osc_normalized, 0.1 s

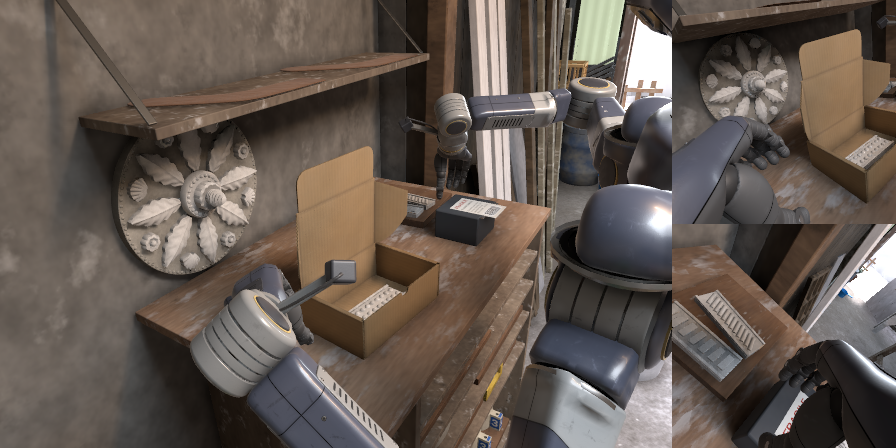R 485 -382 122, 8 2 -100, 21 -98 0, 59, tips 15 10 124, 21 84 126, 4 84 126, -12 84 122, -27 86 110. L 435 272 179, 6 -57 -82, -81 45 -38, 56, tips 15 -11 125, 21 -82 125, 4 -82 125, -13 -83 122, -27 -85 109. Base. Camera 84 678 559, 51 -75 -42, -84 -54 -6

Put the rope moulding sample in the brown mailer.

[0.113, -0.089, -0.025, -0.002, 0.001, -0.073, -0.23, 0.000, 0.000, 0.000, 0.000, 0.000, 0.000, 0.000, 0.000, 0.000, 0.000, 0.000, 0.000, 0.000, 0.000, 0.000, 0.000, 0.000, 0.000, 0.000, 0.000, 0.000, -0.17, 0.000, 0.000, 0.000, 0.000, 0.000, 0.000, 0.000, 0.000, 0.000, 0.000, 0.000, 0.000, 0.000, 0.000, 0.000, 0.000, 0.000, 0.000]
